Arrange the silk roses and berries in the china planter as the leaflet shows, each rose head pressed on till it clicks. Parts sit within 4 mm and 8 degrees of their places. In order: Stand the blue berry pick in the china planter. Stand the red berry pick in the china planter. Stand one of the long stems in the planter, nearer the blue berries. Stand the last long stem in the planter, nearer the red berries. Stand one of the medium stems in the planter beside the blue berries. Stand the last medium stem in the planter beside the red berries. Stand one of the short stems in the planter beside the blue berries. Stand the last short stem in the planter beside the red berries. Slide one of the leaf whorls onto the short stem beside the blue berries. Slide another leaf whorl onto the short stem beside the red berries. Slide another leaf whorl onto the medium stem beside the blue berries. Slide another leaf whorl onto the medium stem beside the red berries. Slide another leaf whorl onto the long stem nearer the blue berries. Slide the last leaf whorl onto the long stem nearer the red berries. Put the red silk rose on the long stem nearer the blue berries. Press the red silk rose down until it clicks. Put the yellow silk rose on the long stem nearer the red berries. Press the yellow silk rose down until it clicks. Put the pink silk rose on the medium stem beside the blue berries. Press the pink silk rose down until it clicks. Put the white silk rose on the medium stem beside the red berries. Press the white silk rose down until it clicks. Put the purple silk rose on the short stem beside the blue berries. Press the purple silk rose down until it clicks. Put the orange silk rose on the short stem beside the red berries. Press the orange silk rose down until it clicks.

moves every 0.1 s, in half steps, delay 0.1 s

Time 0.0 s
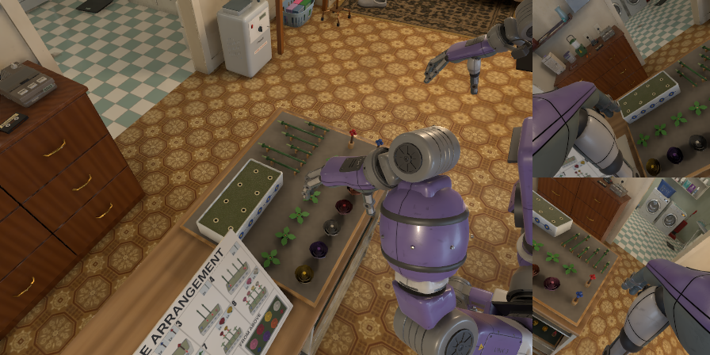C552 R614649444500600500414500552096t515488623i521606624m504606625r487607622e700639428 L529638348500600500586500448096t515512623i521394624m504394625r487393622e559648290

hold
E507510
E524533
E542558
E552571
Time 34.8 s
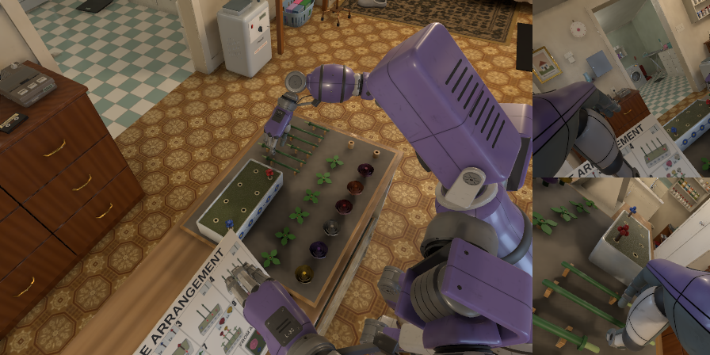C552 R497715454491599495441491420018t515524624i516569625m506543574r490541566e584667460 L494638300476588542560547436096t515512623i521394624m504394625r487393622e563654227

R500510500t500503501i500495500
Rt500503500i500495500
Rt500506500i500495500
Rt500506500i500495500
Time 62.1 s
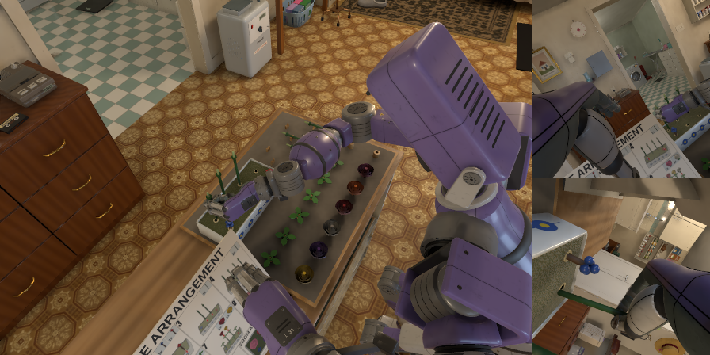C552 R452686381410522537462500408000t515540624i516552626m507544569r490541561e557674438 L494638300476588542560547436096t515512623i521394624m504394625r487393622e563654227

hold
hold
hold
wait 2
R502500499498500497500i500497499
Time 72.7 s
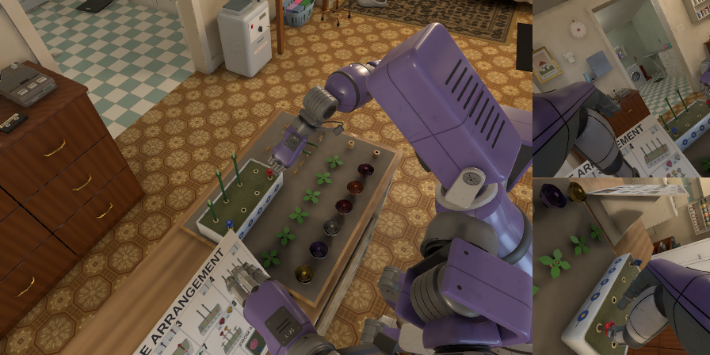C552 R502692419470592525448506415014t515526624i515568625m506543574r490540566e590651465 L494638300476588542560547436096t515512623i521394624m504394625r487393622e563654227

R530516608491510467500
R523518611491510467500
R518522612491510467500
R515522612491510470500
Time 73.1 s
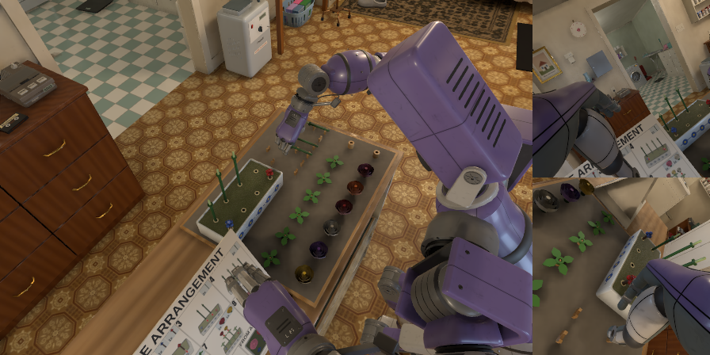C552 R507695439491598520445512418014t515526624i515568625m506543574r490540566e594650466 L494638300476588542560547436096t515512623i521394624m504394625r487393622e563653226

R513522611492510471500e475500493
R511526610494510470500e459498487
R511538595496508473500e457504484
R510556574496506481500
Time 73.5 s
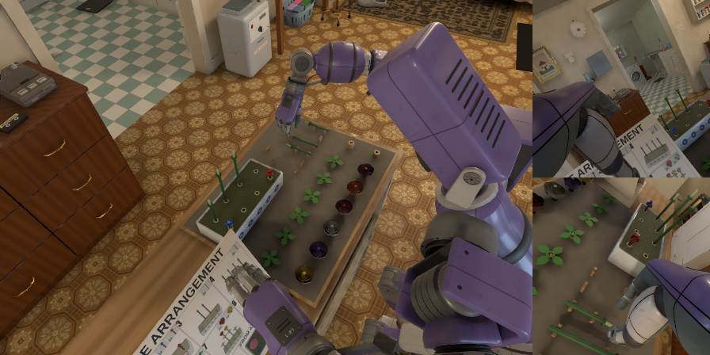C552 R511700461513598513442518420014t515526624i515568625m506543574r490540566e589651464 L494638300476588542560547436096t515512623i521394624m504394625r487393622e563654227

R507562544499504488500
R503556518
R500534503
hold
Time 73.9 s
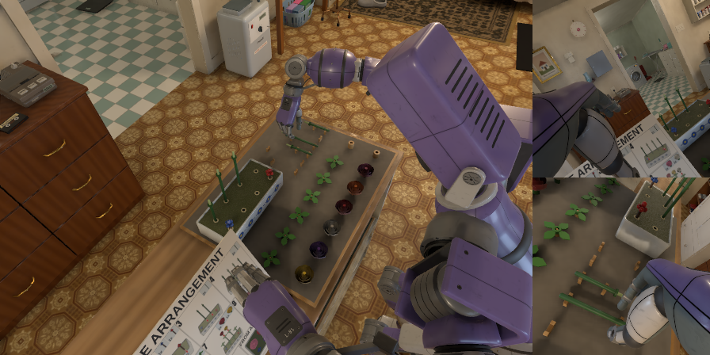C552 R513712469520597512442521421014t515526624i515568625m506543574r490540566e583656461 L494638300476588542560547436096t515512623i521394624m504394625r487393622e563654227

hold
hold
R500514500t501503500i500497500
R497526500t500505500i500495500
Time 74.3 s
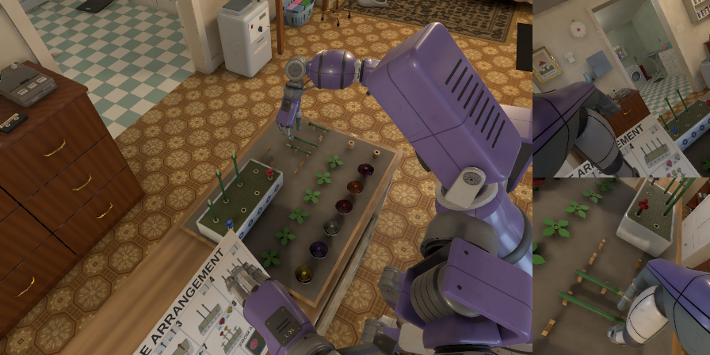C552 R513713469520597512442522422014t515526624i515567625m506543574r490540566e583657461 L494638300476588542560547436096t515512623i521394624m504394625r487393622e563654227

R497526500i500495500
R500520500t500504500i500495500
Rt500504500i500495500
R500504500t500504500i500495500
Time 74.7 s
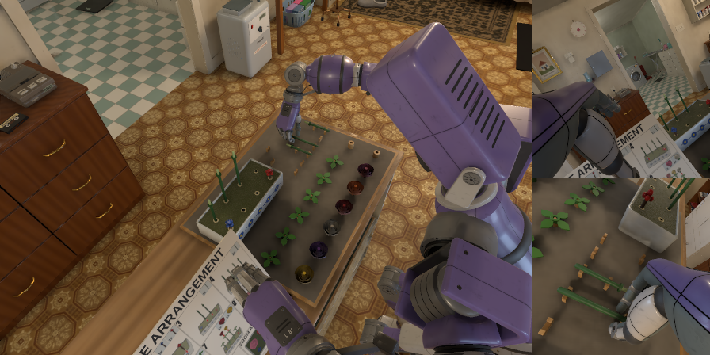C552 R513718469520597512442522422005t515532624i515561626m506543574r490540566e583659461 L494638300476588542560547436096t515512623i521394624m504394625r487393622e563654227

Rt500504500i501494500
Rt500504500i501494500
Rt500504500i501494500
Rt500504500i500498500
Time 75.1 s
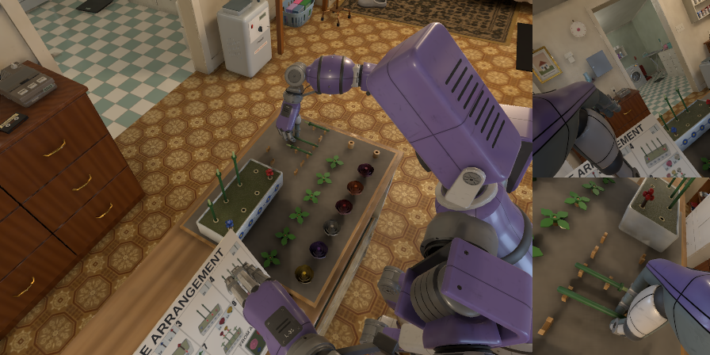C552 R512718469520597512442522422000t515536624i516556626m506543574r490540566e582659461 L494638300476588542560547436096t515512623i521394624m504394625r487393622e563654227

Rt500501500i500497499
Rt501504499i501493498m500500498r500500499
Rm500500497r500500497
R500496500t500505498i501493498m500500497
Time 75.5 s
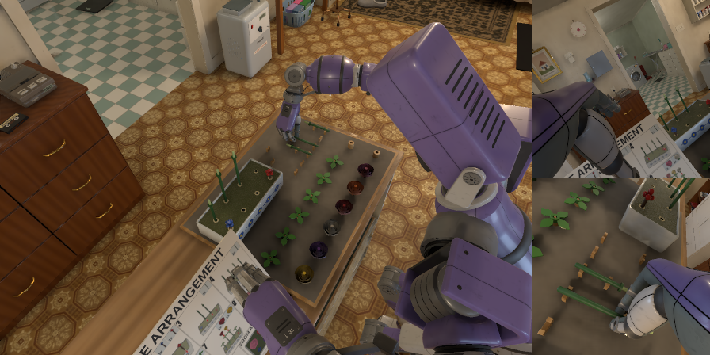C552 R512718469520597512442522422000t515537625i516555626m506544573r490540565e582659461 L494638300476588542560547436096t515512623i521394624m504394625r487393622e563654227

R500482500m500500497r500500497
R502462499m500500497r500501498
R501442492501500504500r500501498
R503430483504498509500e532468514
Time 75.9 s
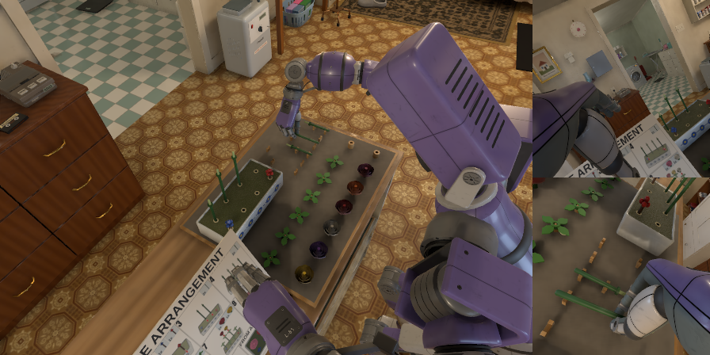C552 R513710468519597512442521422000t515536624i516554626m506544569r490541562e584656462 L494638300476588542560547436096t515512623i521394624m504394625r487393622e563654227

R506434471509498520500e555468522
R509444461514496530500e573478524
R511446453514496534500e581484521
R511448450514496534500
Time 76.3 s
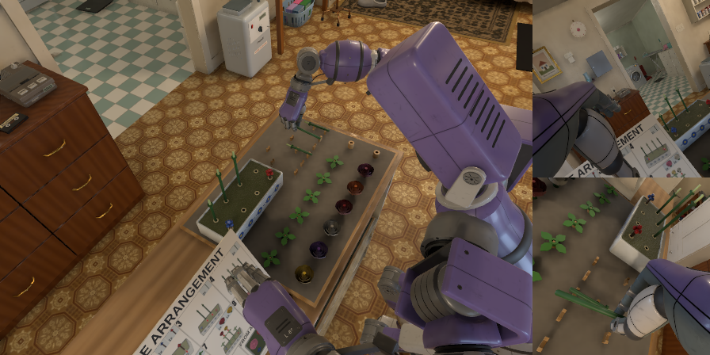C552 R513697461500598522440517422000t515536624i516554626m506544569r490541561e598650467 L494638300476588542560547436096t515512623i521394624m504394625r487393622e563653227

R510450449516496533500
R510448449515496536500
R510448449515496536500
R509452450514496534500
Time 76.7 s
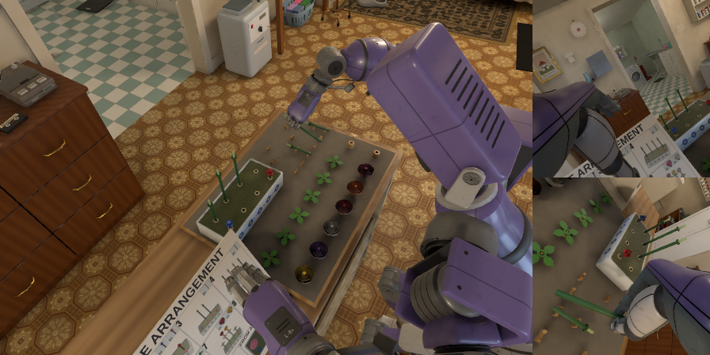C552 R515686451474591534438511422000t515536624i516554626m506544569r490541561e611649468 L494638300476588542560547436096t515512623i521394624m504394625r487393622e563654227

R504456450514494534500
R498460452516494533500
R489466454516496533500
R479472456515496536500
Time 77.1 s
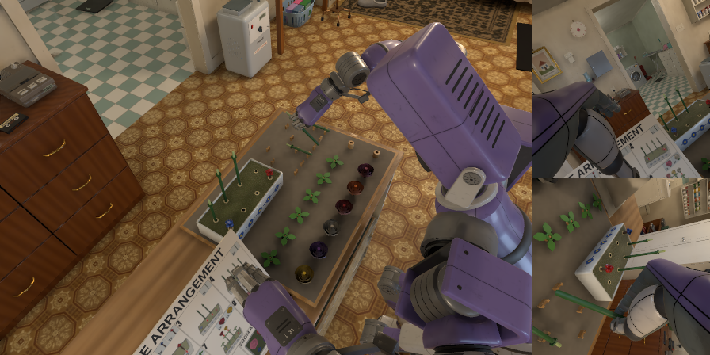C552 R514678442455579542439506421000t515536624i516554626m506544569r490541561e616648468 L494638300476588542560547436096t515512623i521394624m504394625r487393622e563654227

R471482459515496536500
R466488463517496534500e483508500
R458494466517496534500e473514500
R451498466517494534500
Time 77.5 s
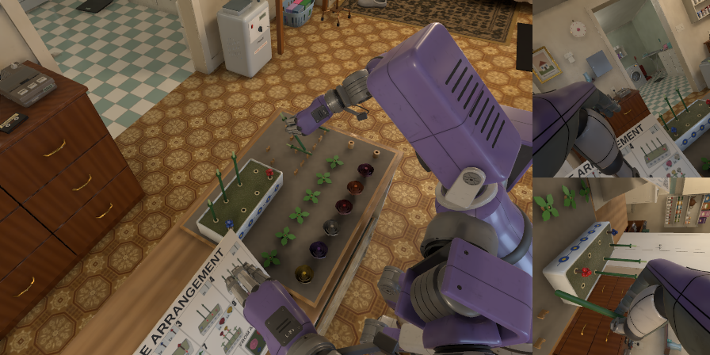C552 R507673434436560549440500420000t515536624i516554626m506544569r490541561e615650468 L494638300476588542560547436096t515512623i521394624m504394625r487393622e563654227

R444504466517494534500
R441506468515496536500t502506499
R438508471517496537500
R440512474517496534500
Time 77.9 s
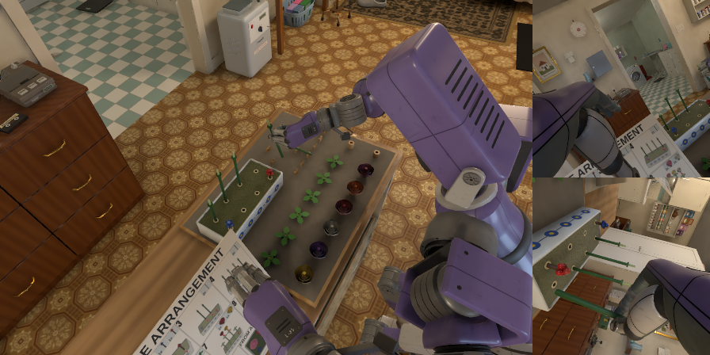C552 R492673426421533552444494418000t515536625i516554626m506544569r490541561e602660467 L494638300476588542560547436096t515512623i521394624m504394625r487393622e563654227

R443526479515496531500
R452542488512498524500
R464550498508500514500
R478548503
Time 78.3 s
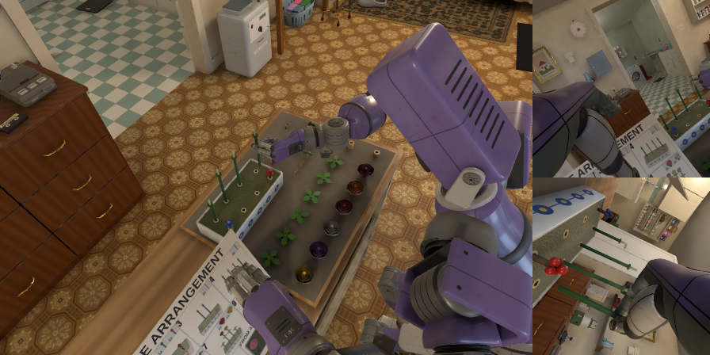C552 R482680423416515552446492416000t516537625i516554626m506544569r490541561e595674462 L494638300476588542560547436096t515512623i521394624m504394625r487393622e563654227

R491530504
hold
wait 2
R498500501
hold
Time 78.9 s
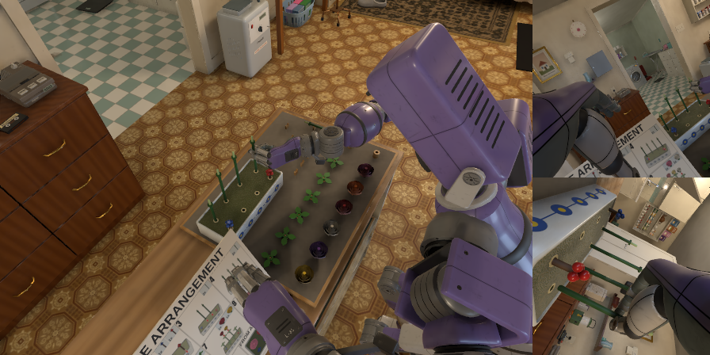C552 R481684424416514553446492416000t516537625i516554626m506544569r490541561e595677461 L494638300476588542560547436096t515512623i521394624m504394625r487393622e563654227

R500500500t500506498
hold
hold
R498502501504500499500
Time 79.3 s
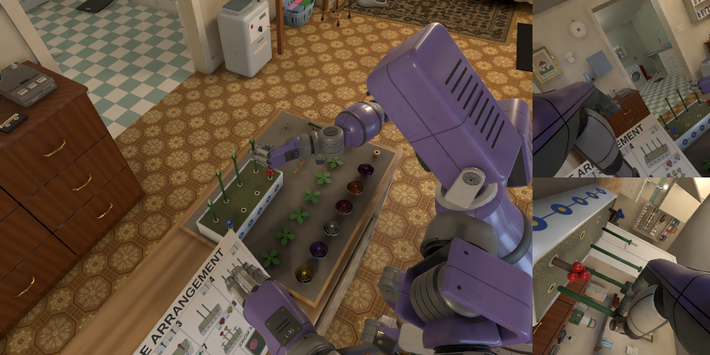C552 R481684424416514553446492416000t515537625i516554626m506544569r490541561e595677461 L494638300476588542560547436096t515512623i521394624m504394625r487393622e563654227

R497506500510500500500
R497506500509500499500
R500508500e498494501
R500508500e500498500
